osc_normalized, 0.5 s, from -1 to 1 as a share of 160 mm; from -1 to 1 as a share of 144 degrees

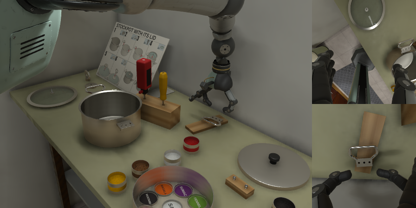R 639 -377 62, 0 -2 -100, 42 91 -2, 49, tips 0 -34 130, 23 102 129, 0 33 131, -23 101 130. L 440 247 293, 0 1 -100, 41 -91 -1, 126, tips 0 76 145, 23 -74 147, 0 -74 147, -23 -74 147. Base. Camera -328 -488 588, 83 30 -47, 34 -94 0

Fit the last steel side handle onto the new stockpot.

[-0.002, 0.009, -0.173, 0.000, 0.000, -0.004, 0.22, 0.000, 0.000, 0.000, 0.000, 0.000, 0.000, 0.000, 0.000, 0.000, 0.000, 0.000, 0.000, 0.000, 0.000, 0.000, 0.000, 0.000, 0.000, -1.00, 0.000, 0.000, 0.000, 0.000, 0.000, 0.000, 0.000, 0.000, 0.000, 0.000, 0.000, 0.000, 0.000, 0.000, 0.000]
